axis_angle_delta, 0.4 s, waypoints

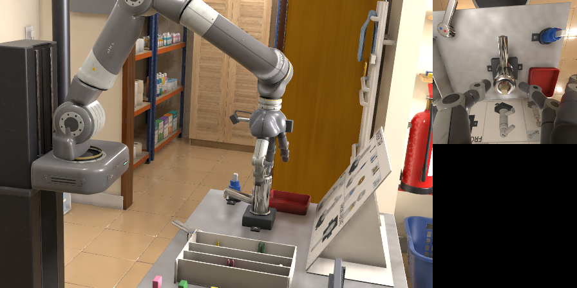R 590 -43 143, 0 0 -100, 19 98 0, 57, tips 0 -41 176, 30 125 157, 0 39 178, -30 125 157. Camera 648 -1448 604, -13 95 -27, 99 15 6

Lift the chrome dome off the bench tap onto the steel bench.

position: -0.1 -0.1 -0.5; rotation: 0.07 -0.40 -0.92 1.0; gripper: 5.6; thumb: 0.0 0.2 0.0; index: 0.0 -0.1 0.1; middle: 0.0 -0.2 0.0; ring: 0.0 0.0 -0.1
